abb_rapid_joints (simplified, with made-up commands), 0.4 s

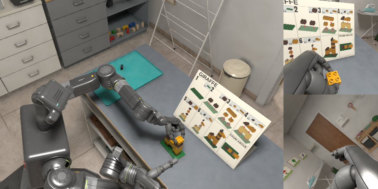R joints 77 20 13 133 -20 -101 77, 450 -447 424, 99 -11 6, -12 -99 10, 96, tips 15 -12 123, 21 106 124, 4 106 125, -13 107 122, -28 104 102. L joints 108 6 -87 84 50 -62 118, 614 -168 135, 17 -66 -73, -97 -25 0, 15, tips 15 -26 124, 15 -67 125, 7 -45 63, -10 -43 56, -22 -42 51. Torso joints 159. Base. Camera 220 -716 1174, 24 62 -75, 94 -35 0
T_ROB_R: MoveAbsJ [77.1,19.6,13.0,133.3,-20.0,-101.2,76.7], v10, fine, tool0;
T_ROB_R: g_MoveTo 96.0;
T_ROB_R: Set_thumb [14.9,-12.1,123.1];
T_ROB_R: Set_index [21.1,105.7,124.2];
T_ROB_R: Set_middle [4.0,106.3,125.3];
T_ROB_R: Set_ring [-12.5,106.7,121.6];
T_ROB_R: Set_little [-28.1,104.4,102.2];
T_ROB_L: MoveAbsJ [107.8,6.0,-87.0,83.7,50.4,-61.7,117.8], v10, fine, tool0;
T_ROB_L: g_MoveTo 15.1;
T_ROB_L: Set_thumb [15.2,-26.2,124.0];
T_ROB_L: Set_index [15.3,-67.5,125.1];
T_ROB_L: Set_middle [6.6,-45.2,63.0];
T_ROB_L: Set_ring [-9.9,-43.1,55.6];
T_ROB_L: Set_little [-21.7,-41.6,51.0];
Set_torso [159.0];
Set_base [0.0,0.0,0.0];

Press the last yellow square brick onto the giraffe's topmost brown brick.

T_ROB_R: Set_thumb [14.9,-12.0,123.1];
T_ROB_L: MoveAbsJ [107.7,6.4,-87.0,84.1,50.4,-61.6,117.7], v10, fine, tool0;
T_ROB_L: g_MoveTo 0.2;
T_ROB_L: Set_thumb [16.4,-39.3,120.8];
T_ROB_L: Set_index [17.1,-53.8,121.4];
T_ROB_L: Set_middle [6.7,-44.5,62.9];
T_ROB_L: Set_ring [-10.0,-42.5,55.8];
T_ROB_L: Set_little [-21.1,-41.1,51.3];
Set_base [-0.1,0.2,0.0];
